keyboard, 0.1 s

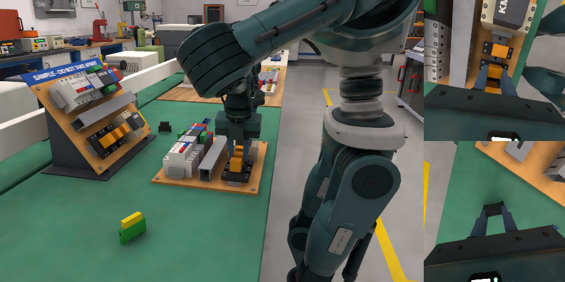R 132 383 1124, 0 100 0, -88 0 -48, 31. L 71 353 781, 5 98 21, 97 0 -23, 27. Base. Camera 420, 0 37 93, 100 0 0

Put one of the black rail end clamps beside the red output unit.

R> r12 x9 L> r1 x9
